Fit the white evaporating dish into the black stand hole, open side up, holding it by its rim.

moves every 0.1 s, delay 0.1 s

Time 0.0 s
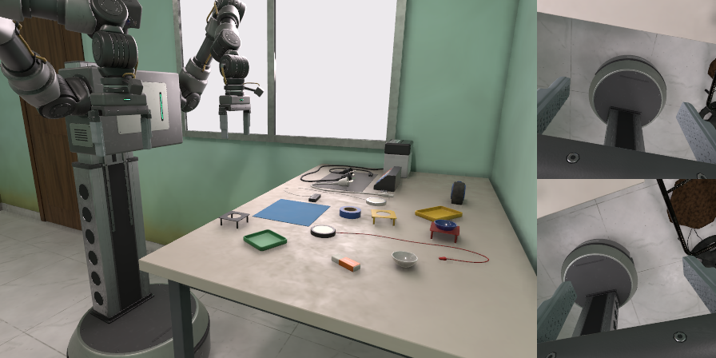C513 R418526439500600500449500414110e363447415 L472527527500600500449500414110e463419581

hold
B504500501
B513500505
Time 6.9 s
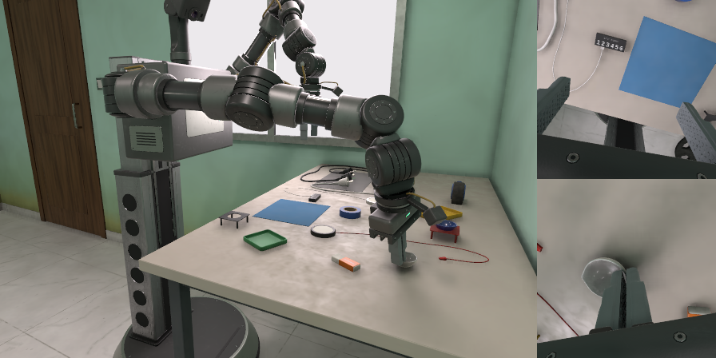C513 R566576404521596518429528436003e494497420 L532527517500600500463500407110e515419568

R500476501
R498469501500499500500
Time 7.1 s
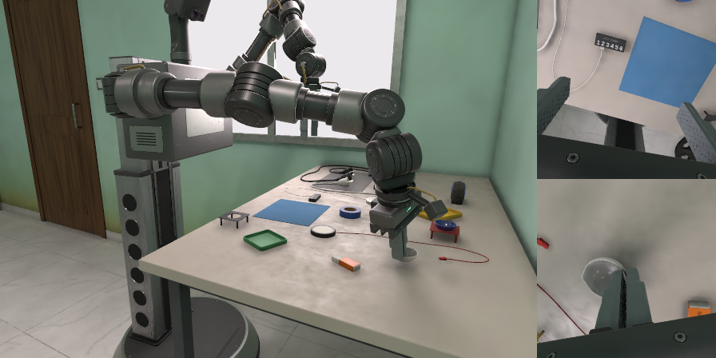C513 R566572404521596518429528436003e494495419 L532527517500600500463500407110e515419568

R493461504500495500500
R486458508500491500500
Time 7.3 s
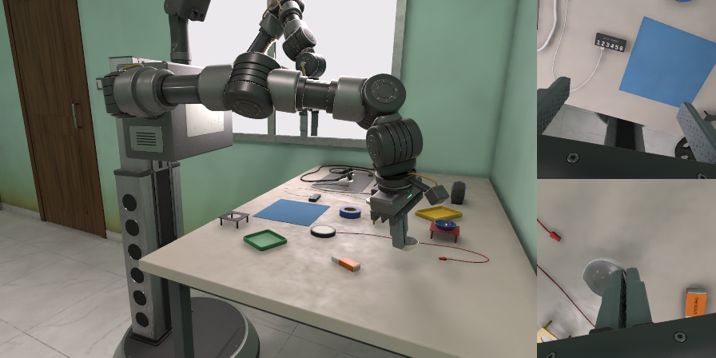C513 R566565405521596518429528435003e493490418 L532527517500600500463500407110e515419568

R476463516501486500500e474464469
R467471522501483501500
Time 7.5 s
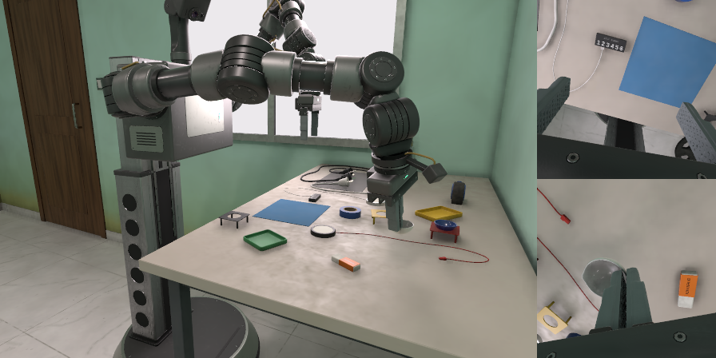C513 R563557407520596520435528430003e490483414 L532527517500600500463500407110e515419568

R460483526500481501500
R457492529500481500500
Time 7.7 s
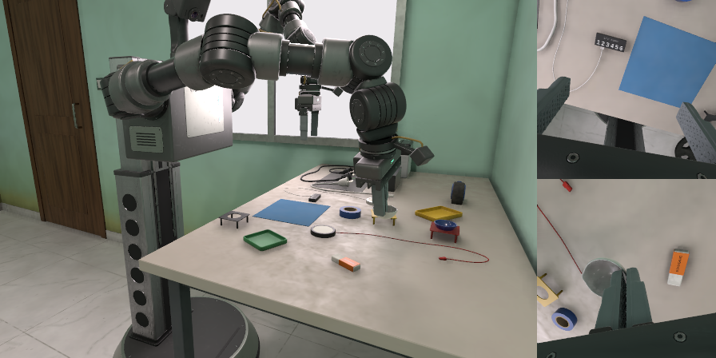C513 R555551412517596522444528422003e483476407 L532527517500600500463500407110e515419568

R456498530501481501500
R455499530501481501500e475493479
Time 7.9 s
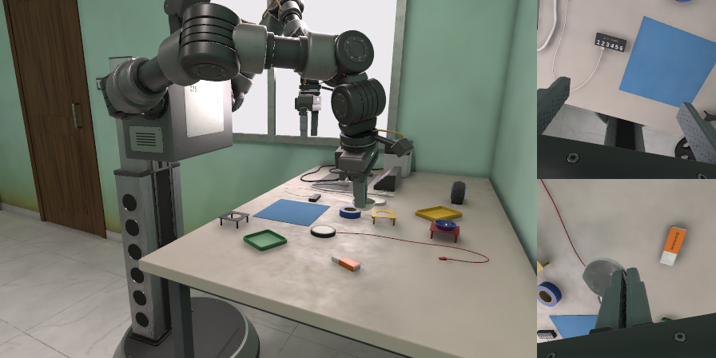C513 R546550418514596523455527415003e477474400 L532527517500600500463500407110e515419568

R455499529501480501500e478493483
R455499529501480501500e480495485
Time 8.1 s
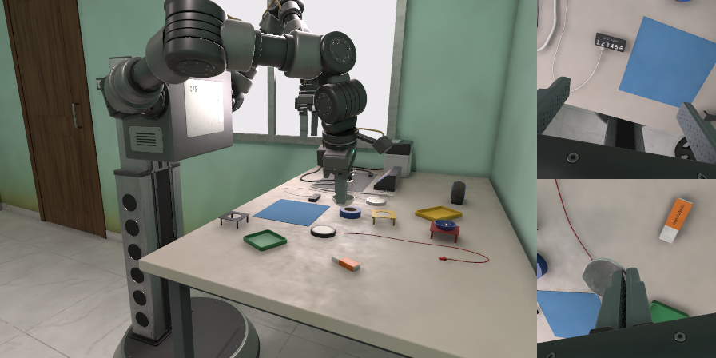C513 R537550424510596525467527409003e471473395 L532527517500600500463500407110e515419568

R456499530501481501500e483496488
R456500529500481501500
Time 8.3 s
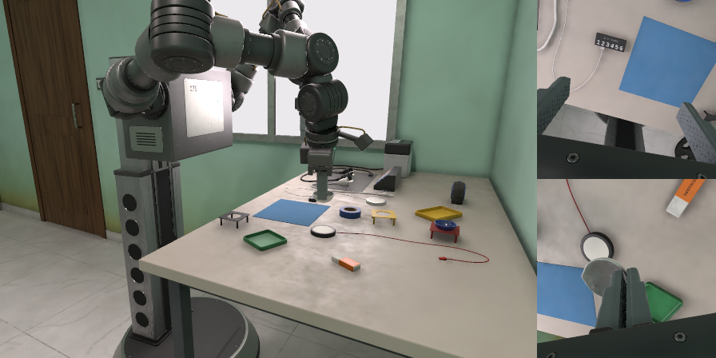C513 R528550430507596527480527406003e467471392 L532527517500600500463500407110e515419568

R455500529500481501500
R455499529501481501500
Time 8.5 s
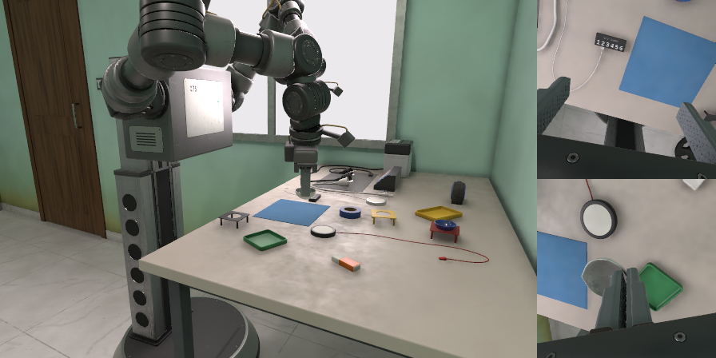C513 R519549436503596527494527404003e463471390 L532527517500600500463500407110e515419568

R456499529501481501500
R456500529501481501500e496494500
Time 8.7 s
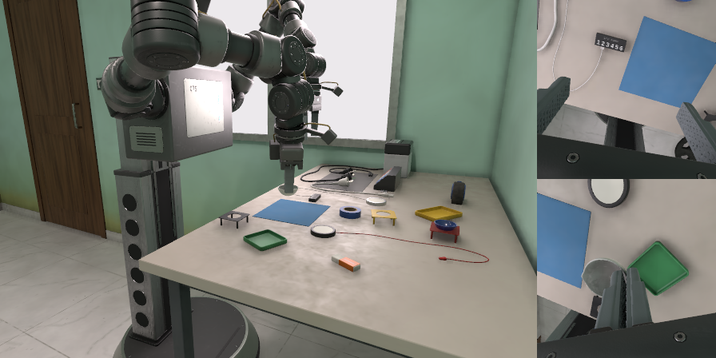C513 R510549442499596527506527404003e461470388 L532527517500600500463500407110e515419568

R456499529500480501500
R456499529500480501500
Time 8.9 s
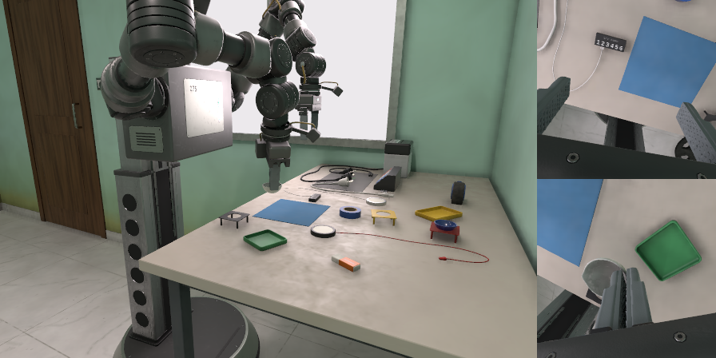C513 R501549448495596527519527406003e460469388 L532527517500600500463500407110e515419568

R461499525501481501500
R468500521501482501500
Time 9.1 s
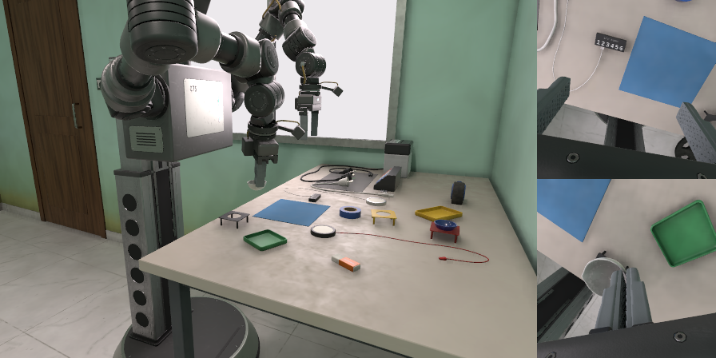C513 R492549454492596525533526409003e460468388 L532527517500600500463500407110e515419568

R476500515501484501500
R483500511500487501500
